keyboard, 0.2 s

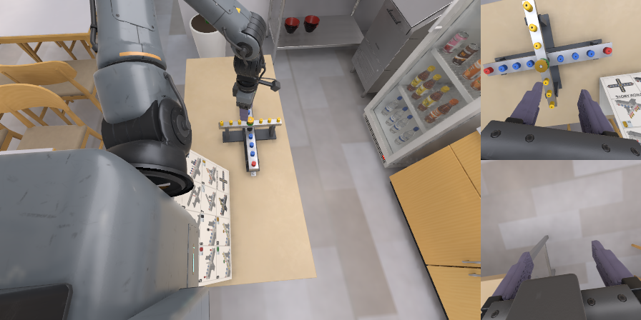R 377 726 -243, 21 98 2, 9 0 -100, 94. L 23 592 482, 0 100 1, -28 1 -96, 56. Base. Head 85 65. Camera 1690, 0 90 43, 100 0 0

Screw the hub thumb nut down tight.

L> a3 r10 s6 z5
